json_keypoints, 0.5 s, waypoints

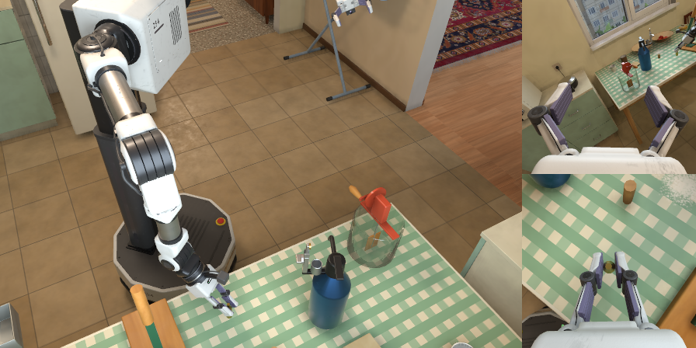R 502 -539 85, 63 -6 -77, -11 -99 -1, 16. L 631 363 495, 40 -91 -7, -85 -34 -40, 96. Camera 758 -1080 1192, -21 67 -71, 95 30 0
{"right": {"points": [425.8, -532.1, 177.7, 503.8, -521.5, 85.4, 499.7, -557.4, 84.9]}, "left": {"points": [582.7, 472.5, 503.9, 581.5, 343.0, 472.2, 680.1, 382.7, 518.6]}}

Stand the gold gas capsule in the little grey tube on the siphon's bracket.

{"right": {"points": [466.1, -556.5, 320.2, 550.2, -523.6, 240.5, 553.1, -543.5, 238.0]}, "left": {"points": [581.7, 471.7, 504.6, 580.7, 342.2, 472.8, 679.2, 382.0, 519.4]}}
